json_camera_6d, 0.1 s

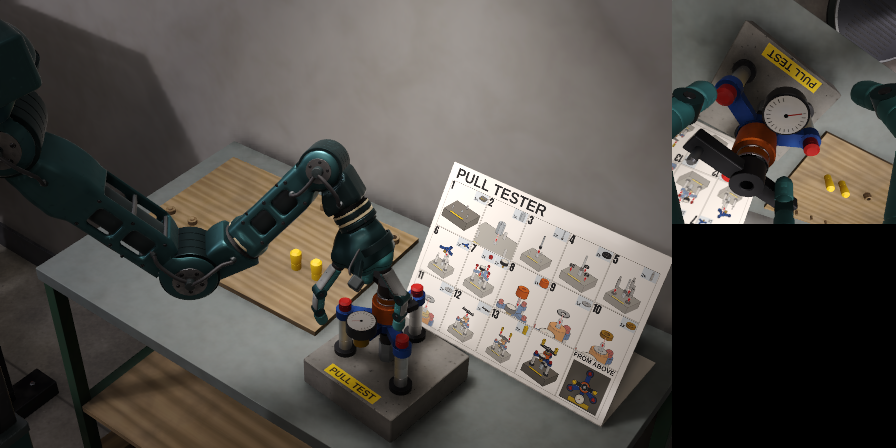R 41 124 1560, 1 79 61, -79 -37 49, 117, tips 0 -67 152, 58 33 153, -58 33 153. Base. Camera 1271, -1 -79 -61
{"arm": {"position": [0.041, 0.124, 1.560], "rotation": [-0.611, 0.487, -0.624, -0.791, -0.366, 0.490], "gripper": 0.117, "thumb": [0.000, -0.067, 0.152], "index": [0.058, 0.033, 0.153], "middle": [-0.058, 0.033, 0.153]}, "base": [0.000, 0.000, 0.000]}

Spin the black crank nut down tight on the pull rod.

{"arm": {"position": [0.068, 0.112, 1.576], "rotation": [-0.612, 0.486, -0.624, -0.791, -0.365, 0.491], "gripper": 0.119, "thumb": [0.000, -0.067, 0.152], "index": [0.058, 0.034, 0.153], "middle": [-0.060, 0.035, 0.152]}, "base": [0.000, 0.000, 0.000]}
